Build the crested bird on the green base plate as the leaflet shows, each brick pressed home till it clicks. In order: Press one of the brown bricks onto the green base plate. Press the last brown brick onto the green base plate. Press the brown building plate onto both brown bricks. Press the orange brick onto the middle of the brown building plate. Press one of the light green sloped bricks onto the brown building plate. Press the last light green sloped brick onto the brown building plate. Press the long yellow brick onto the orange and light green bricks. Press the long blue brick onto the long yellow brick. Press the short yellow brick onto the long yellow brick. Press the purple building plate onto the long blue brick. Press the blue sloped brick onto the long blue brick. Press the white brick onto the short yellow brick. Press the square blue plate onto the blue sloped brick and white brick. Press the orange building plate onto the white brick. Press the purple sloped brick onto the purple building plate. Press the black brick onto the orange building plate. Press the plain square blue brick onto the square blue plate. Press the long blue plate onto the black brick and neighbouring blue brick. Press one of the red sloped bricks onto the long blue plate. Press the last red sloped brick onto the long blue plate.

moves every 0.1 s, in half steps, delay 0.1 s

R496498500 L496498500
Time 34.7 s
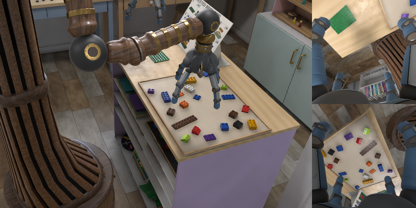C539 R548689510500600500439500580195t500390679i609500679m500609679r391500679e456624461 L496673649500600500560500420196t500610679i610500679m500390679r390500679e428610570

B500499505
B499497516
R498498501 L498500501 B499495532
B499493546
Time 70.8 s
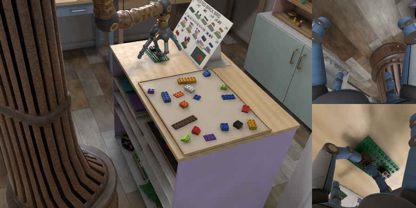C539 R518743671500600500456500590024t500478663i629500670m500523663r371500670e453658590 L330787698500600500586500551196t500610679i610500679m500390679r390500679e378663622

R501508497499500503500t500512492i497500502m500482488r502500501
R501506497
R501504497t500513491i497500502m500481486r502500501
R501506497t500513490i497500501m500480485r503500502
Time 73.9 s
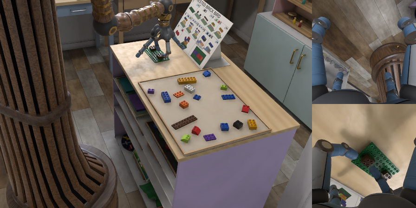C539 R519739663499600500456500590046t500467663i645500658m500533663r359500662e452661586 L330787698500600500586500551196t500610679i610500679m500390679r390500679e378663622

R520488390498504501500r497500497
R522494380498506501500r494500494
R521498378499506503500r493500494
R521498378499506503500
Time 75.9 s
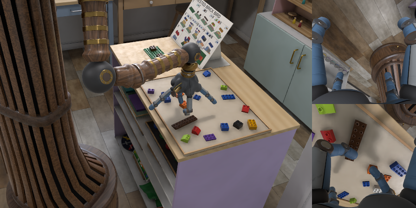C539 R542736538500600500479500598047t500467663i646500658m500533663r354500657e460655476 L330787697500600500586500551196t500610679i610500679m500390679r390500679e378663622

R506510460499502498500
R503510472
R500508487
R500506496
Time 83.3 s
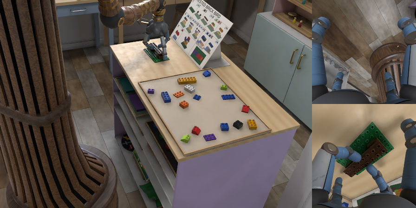C539 R512742683500600499590500544025t500477662i615500677m500522662r384500677e459655594 L330787698500600500586500551196t500610679i610500679m500390679r390500679e378663622

hold
hold
R501504497
R501510497
R501510497
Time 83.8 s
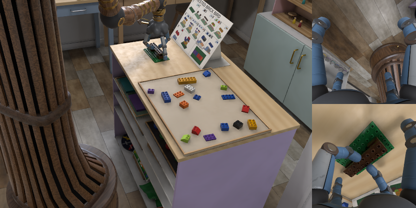C539 R512742683500600499590500544025t500477662i615500677m500522662r384500677e459655595 L330787698500600500586500551196t500610679i610500679m500390679r390500679e378663622

R501506497
R500502496
R500502496
R501502497
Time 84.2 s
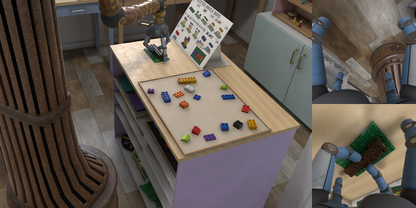C539 R513744683500600500590500544025t500477662i615500677m500522662r384500677e460655595 L330787698500600500586500551196t500610679i610500679m500390679r390500679e378663622

R502500499
R500500500
R496500502
R495500498
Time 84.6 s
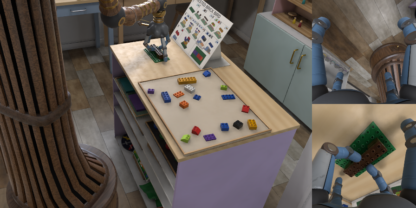C539 R513744683500600499590500544025t500477662i615500677m500522662r384500677e460655595 L330787697500600500586500551196t500610679i610500679m500390679r390500679e378663622

R498500495
R499502494
R501504497501500502500
R503512497
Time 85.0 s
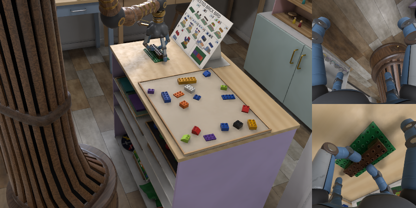C539 R512744683500600500590500544025t500477662i615500677m500522662r384500677e460655595 L330787698500600500586500551196t500610679i610500679m500390679r390500679e378663622

R501518497503500501500
R501524497
R503528497503500501500
R502524495t500514490m501477483
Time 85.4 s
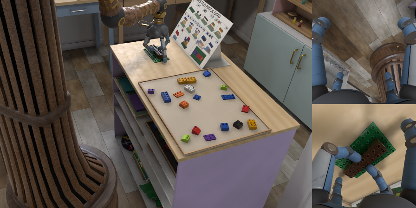C539 R512746683499600501590500544025t500477661i615500677m499522661r384500677e460655595 L330787697500600500586500551196t500610679i610500679m500390679r390500679e378663622

hold
hold
R502522495
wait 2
R502512495t500508496m500488493
R502504495t500500501m500499500
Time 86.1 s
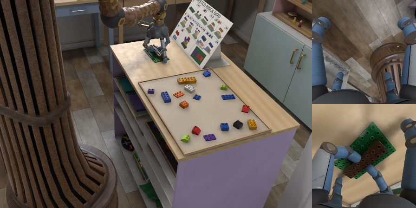C539 R512746683499600502590500544026t500476660i615500677m500522660r384500677e460655595 L330787697500600500586500551196t500610679i610500679m500390679r390500679e378663622

R500498496t500499500m500501500
R500494496t500498500m500502500
Rt500497500m500503500
Rt500496501i510500495m500506501r490500495
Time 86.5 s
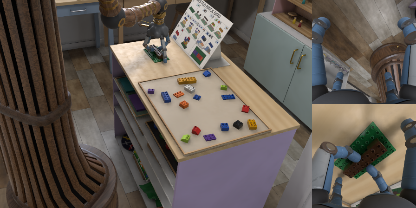C539 R512746683499600502590501544027t500476660i615500677m500522660r384500677e460656594 L330787698500600500586500551196t500610679i610500679m500390679r390500679e378663622

Rt500496502i517500491m500506502r483500491
Ri517500490m500505502r483500490
R501496497t500498501i516500489r486500490
R501488497i515500489m500502501r489500492
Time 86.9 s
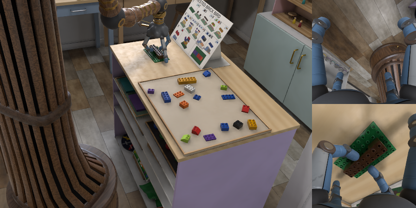C539 R512745683499600502590500544038t500471662i630500670m500529662r370500670e460656594 L330787697500600500586500551196t500610679i610500679m500390679r390500679e378663622

R501478493r488500491
R503466483i507500495
R509460467500498500500r496500496
R515462442i501500499r497500497
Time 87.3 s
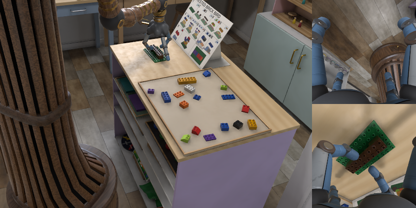C539 R513741681499600502590500544040t500470662i645500659m500530662r357500660e459657592 L330787698500600500586500551196t500610679i610500679m500390679r390500679e378663622

R522470418498498501500
R527480400498496501500i502500498r495500496
R530488387498494501500
R531496380498492501500r497500497
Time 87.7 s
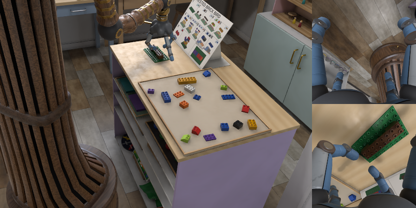C539 R517734665499600502589500546040t500470662i644500659m500530663r357500660e458664578 L330787697500600500586500551196t500610679i610500679m500390679r390500679e378663622

R533502379498492501500i503500497
R534504381498492501500
R532504382498492501500
R532502382498492501500
